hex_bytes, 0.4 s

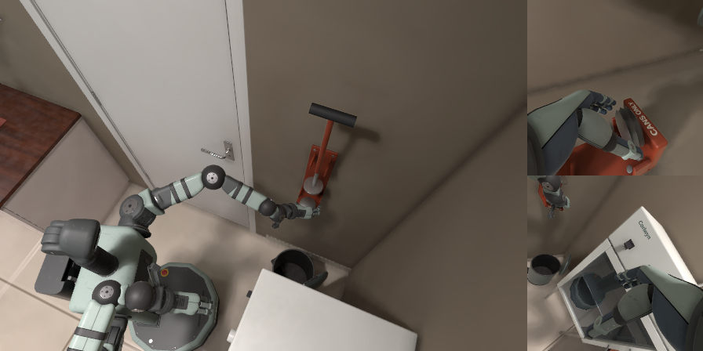R -205 1011 129, 0 100 0, 100 0 -6, 81, tips 13 -10 103, 18 89 104, 3 90 105, -11 90 102. L 189 1284 551, 27 67 69, -93 0 37, 81, tips 13 7 104, 18 -86 105, 4 -86 106, -11 -86 102. Camera 2261, 0 88 48, 100 0 0

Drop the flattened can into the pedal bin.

80C7FA7FE8008008000008008008008008008008008008008008008007C98028DE800800800000800800800800800800800800800800800800
